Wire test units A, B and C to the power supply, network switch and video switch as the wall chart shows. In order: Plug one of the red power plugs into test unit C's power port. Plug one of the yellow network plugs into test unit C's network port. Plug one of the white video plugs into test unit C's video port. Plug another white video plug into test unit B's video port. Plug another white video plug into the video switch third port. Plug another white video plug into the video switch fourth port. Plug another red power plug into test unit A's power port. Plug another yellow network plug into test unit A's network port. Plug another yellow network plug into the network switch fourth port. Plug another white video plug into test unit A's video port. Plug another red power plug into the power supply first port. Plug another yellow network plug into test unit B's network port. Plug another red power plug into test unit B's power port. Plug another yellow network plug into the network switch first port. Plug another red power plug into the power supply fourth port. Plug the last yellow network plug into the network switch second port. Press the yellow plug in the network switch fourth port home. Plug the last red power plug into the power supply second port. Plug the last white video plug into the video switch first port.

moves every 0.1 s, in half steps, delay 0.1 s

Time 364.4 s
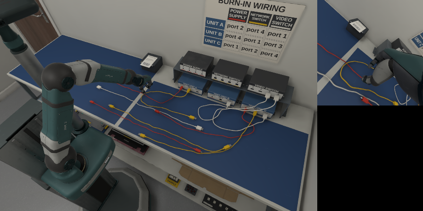C552 R461710444500600500557500582018t515524624i515569625m506544574e405602364

B571500499
B569500499
B567500499
B565500498
R500500500 B562500498
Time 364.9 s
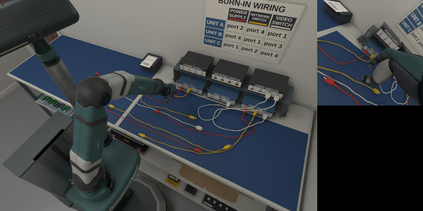C552 R494710424500600500557500582018t515524624i515569625m506544574e439602344

B558500499
B553500499
B548500499
B543500499
B536500499
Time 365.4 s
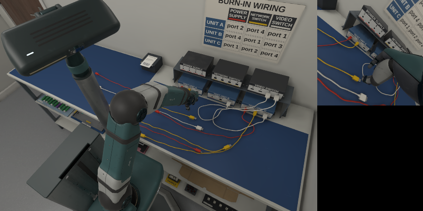C552 R523710408500600500558500582018t515524624i515569625m506544574e470602327

B529500499
B523500500
B516500500
B508500500
hold
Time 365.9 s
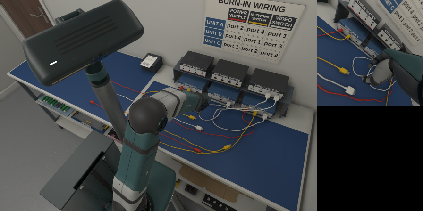C552 R532710402500600500558500582018t515524624i515569625m506544574e479602321

hold
hold
hold
hold
hold
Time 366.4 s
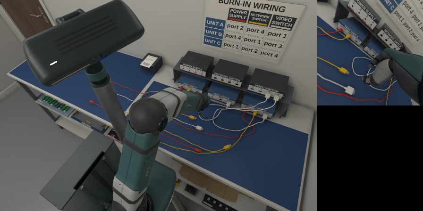C552 R532710402500600500558500582018t515524624i515569625m506544574e479602321

R490522502500496500500
R481544507498494499500
R481550509499492497500
R483542508499494497500
R488524503500496500500
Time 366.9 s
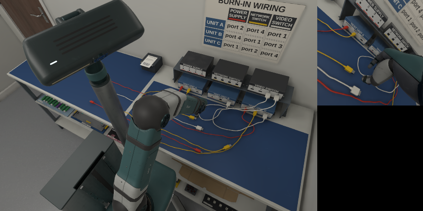C552 R529719404501600499554500584018t515524624i515569625m506544574e480604325

R495508502
hold
hold
R479500517500496500500
R462506531500492500500
